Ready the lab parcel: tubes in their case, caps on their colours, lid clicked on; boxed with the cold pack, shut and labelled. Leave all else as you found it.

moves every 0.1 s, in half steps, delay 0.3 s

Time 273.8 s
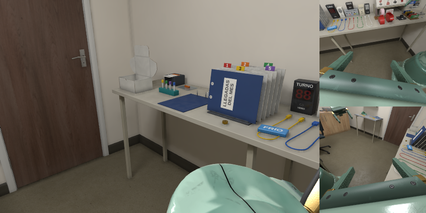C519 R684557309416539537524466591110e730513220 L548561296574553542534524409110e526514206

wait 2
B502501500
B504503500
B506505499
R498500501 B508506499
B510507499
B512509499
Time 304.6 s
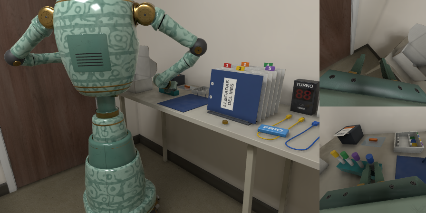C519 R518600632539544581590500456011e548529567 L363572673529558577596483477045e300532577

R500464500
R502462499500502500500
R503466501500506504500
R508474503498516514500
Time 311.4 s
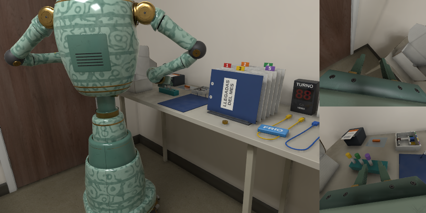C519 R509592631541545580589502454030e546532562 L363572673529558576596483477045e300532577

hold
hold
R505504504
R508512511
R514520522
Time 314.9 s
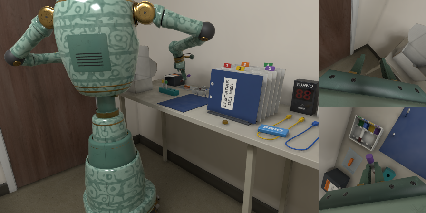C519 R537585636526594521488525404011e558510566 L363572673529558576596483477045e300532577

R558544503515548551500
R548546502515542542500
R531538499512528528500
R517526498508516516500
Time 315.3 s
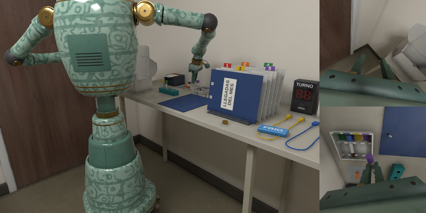C519 R552594636483596521439507421011e560500564 L363572673529558576596483477045e300532577

R506512499504508507500
hold
hold
hold
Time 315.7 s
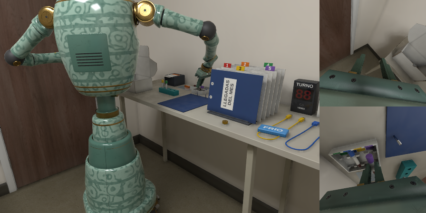C519 R559601636471590533425500434011e558509561 L363572673529558576596483477045e300532577

hold
R500500500
hold
R501504497
R502510495500502500500
R502520495
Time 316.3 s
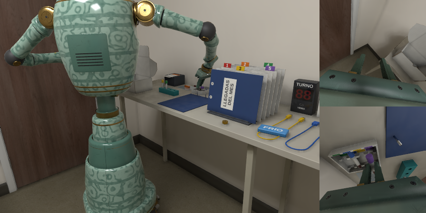C519 R559601636471590533425500434011e558510561 L363572673529558576596483477045e300532577

R501526497
R500526500
R500524500
R500518500
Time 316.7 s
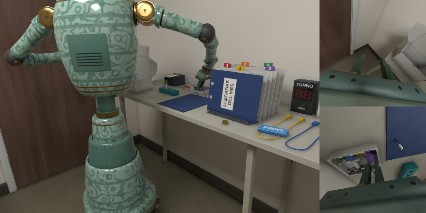C519 R559603635471590533424500435011e557512561 L363572673529558576596483477045e300532577

R500510500502500499510
R500504500502500499505
hold
hold
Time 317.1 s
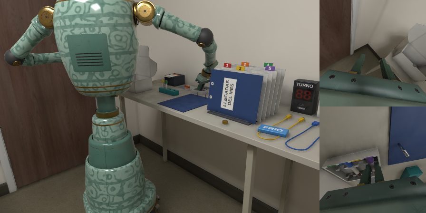C519 R559609635471590533424500435011e555517562 L363572673529558576596483477045e300532577

hold
hold
hold
hold
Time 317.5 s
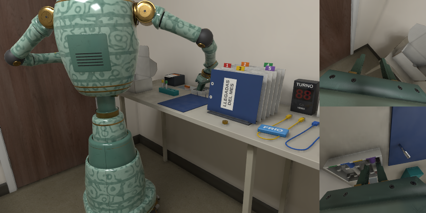C519 R559609636471590534424500435019e554518561 L363572673529558576596483477045e300532577

hold
R499494498
R499486498
R500474500
R498464501499498498500
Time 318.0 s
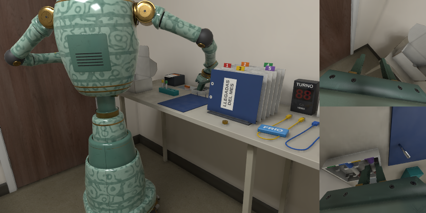C519 R559609635471590534424500435016e555518561 L363572673529558576596483477045e300532577

R496458505498490488500
R490454507499482476500
R478454509498468462500
R468456512498458449500
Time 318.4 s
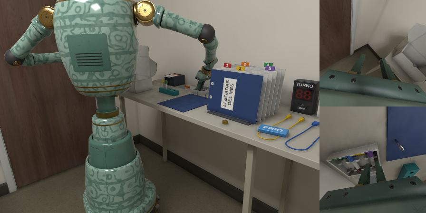C519 R559603635473590533425501434016e557512561 L363572673529558577596483477045e300532577

R459462512497452438500
R452464512499448433514
R446462513502448431500
R436462511504446430500e481576494
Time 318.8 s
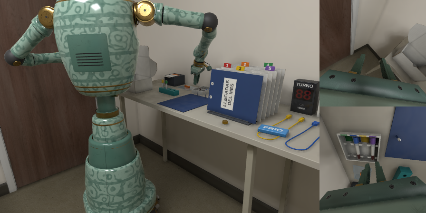C519 R553594638495596528448521417016e560499563 L363572673528558577596483477045e300532577

R424466510506446429500e469602496
R416470508507446431500
R406478506508444433500
R396490500507440435500
